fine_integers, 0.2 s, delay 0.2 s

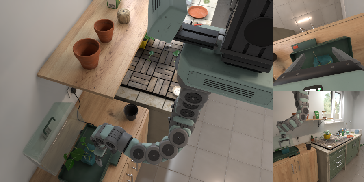R 473 159 145, 0 0 -100, 5 100 0, 110. Base. Camera 113 599 1510, 21 -55 -81, -93 -36 0
47299,15863,14477,809,31368,-63,11000,0,0,0

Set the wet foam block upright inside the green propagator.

done
